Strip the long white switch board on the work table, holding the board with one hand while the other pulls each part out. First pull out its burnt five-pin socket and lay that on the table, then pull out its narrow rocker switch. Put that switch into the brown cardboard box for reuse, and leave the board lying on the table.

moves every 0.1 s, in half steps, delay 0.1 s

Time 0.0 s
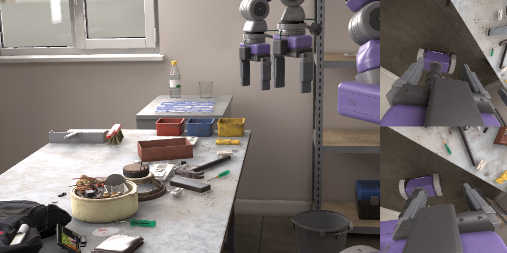C513 R546570707500600500453500588094e595456721 L560559622500600500453500588094e624461613

hold
R500504500 L500504500
R500512500e500512500 L500512500e500512500
R500526500e502526500 L500526500e500526500
R500538500e502538500 L500538500e500538500
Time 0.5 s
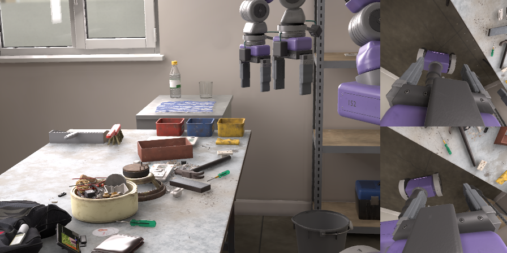C513 R546572707500600500453500588094e594457720 L560561622500600500453500588094e623462613

R500546500e498544500 L500546500e498544500
R500554500e492548499 L500554500e496546500
R500550500e494544498 L500550500e498544500
R500544500e500542500 L500542498e500542500
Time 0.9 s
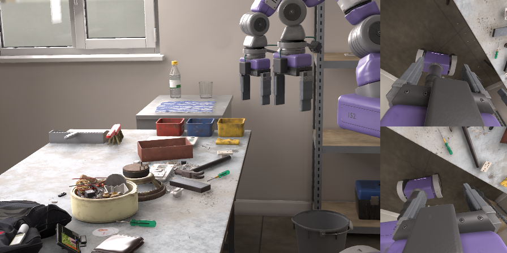C513 R546583707500600500453500588094e594466720 L560571622500600500453500588094e623471613

R500540500e502542502 L500540500e502542500
R500540500e502542500 L500540500e500542500
R500542500e500542500 L500542500e500542500
R500542500e500542500 L500542500e500542500
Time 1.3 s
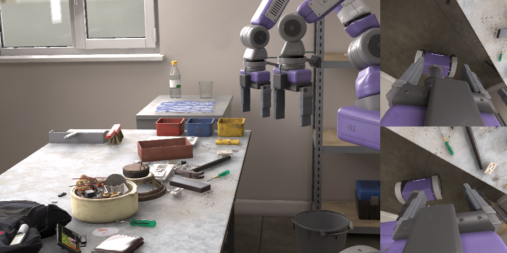C513 R546592707500600500453500588094e593475720 L560580622500600500453500588094e623480613

R500542500e500542500 L500542500e500542500
R500540500e502540500 L500540500e500542500
R500540500e502540500 L500540500e500542500
R500540500e502540500 L500540500e500542500
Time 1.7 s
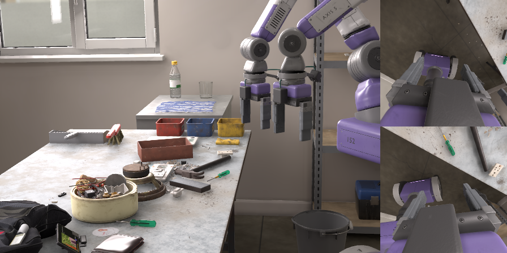C513 R546601707500600500453500588094e593484720 L560589622500600500453500588094e623489613

R500542500e500542500 L500542500e500542500
R500540500e502542502 L500540500e500542500
R500534500e506540502 L500534500e504540500
R500522500e510530501 L500522500e506532500
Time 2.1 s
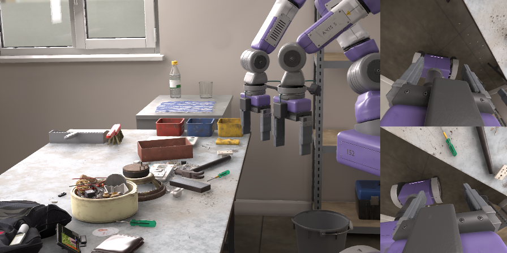C513 R546610707500600500453500588094e594493720 L560598622500600500453500588094e623498613

R500510500 L500510500
hold
hold
hold
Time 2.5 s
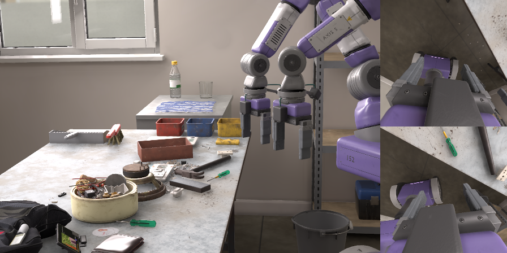C513 R546611707500600500453500588094e595497721 L560599622500600500453500588094e624502613

hold
R478504506498506506470 L492502507500508500470
R455506510497512514500 L483500513500518500500
R433508515498518522500 L473500520500528500500
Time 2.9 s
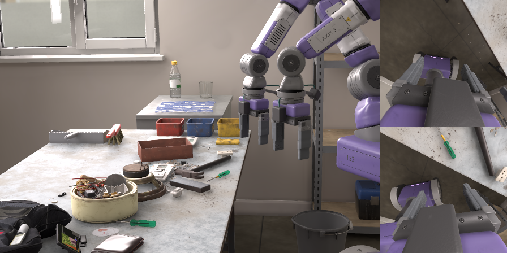C513 R543612708497600499455499589094e594497721 L559600623500600500456500590094e623503613

R419508518496522528500 L470498524500532500500
R413508519496524530500 L468500525500534500500
R413508521496524528500 L466498525500536500500
R415508519496524530500 L468498525500536500500
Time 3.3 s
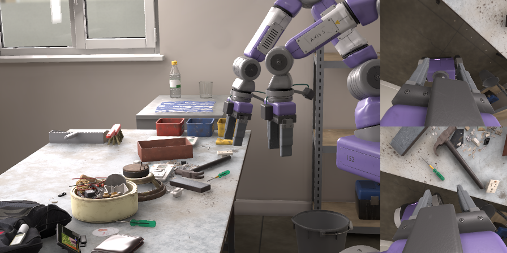C513 R526614711477597499471494596064e590500720 L552599628500600500479500598064e619506614

R417508520496524530500 L468500525500534500500
R423508518496522530500 L468500527500534500500
R425510520496522530500 L466500525500534500500
R415514523496524530500 L466498525500536500500
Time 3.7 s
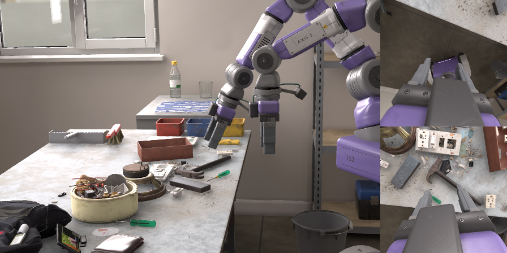C513 R509615715457590502489493599064e583504716 L545599633500600500505500600064e613511616

R404520526496524528500 L468498525500536500500
R404526526496524528500 L468500527500534500500
R412526523496522528500 L470500524500532500500
R431520517496518524500 L473500520500528500500
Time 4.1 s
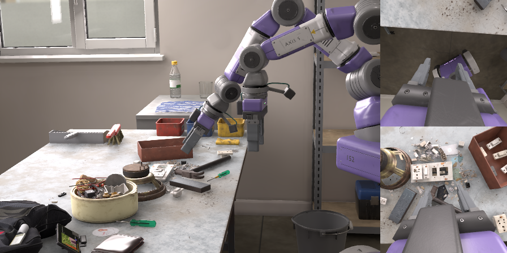C513 R490620721440579508508496600064e571513707 L538599638501600500531500595064e608517619

R451516514497514518500 L481498514500520502500
R477508508499508510500 L490500507500510502500
R492502501
L500500500
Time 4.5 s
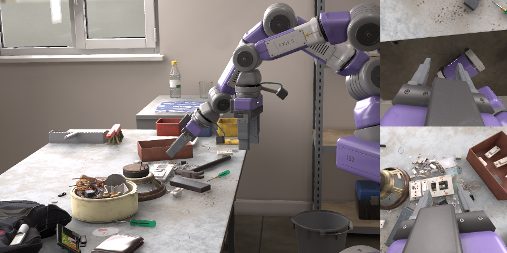C513 R481623723432573512517500599064e564521701 L535599641500600500542500591064e605521621

hold
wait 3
R488512503
R474526506
R463538509
